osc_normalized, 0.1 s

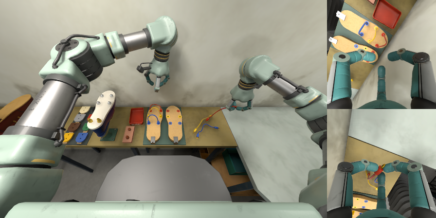R 492 -384 140, -1 -17 -99, -99 15 -2, 13, tips 0 -17 132, 11 6 131, -12 7 131. L 553 37 237, 4 19 -98, 46 87 18, 30, tips 0 23 133, 20 -11 132, -20 -11 132. Base. Head 0 49. Camera 105 -2 581, 66 0 -75, 0 -100 0

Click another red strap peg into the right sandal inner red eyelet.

[0.001, 0.002, 0.002, 0.003, -0.006, 0.000, 1.00, 0.000, 0.000, 0.000, 0.000, 0.000, 0.000, -0.003, -0.001, 0.007, 0.000, 0.000, 0.000, 0.000, 0.000, 0.000, 0.57, 0.000, 0.000, 0.000, 0.000, 0.000, 0.000, 0.000, 0.000, 0.000, 0.000, 0.000, 0.000, 0.000, 0.000]
